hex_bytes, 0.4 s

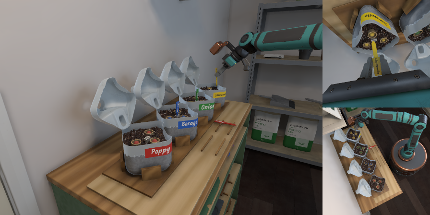R 315 223 1089, -56 75 35, -52 0 -85, 22. Camera 436, -1 36 93, 100 2 0

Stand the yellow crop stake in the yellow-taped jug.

7F57F58F08087DB7F6D28
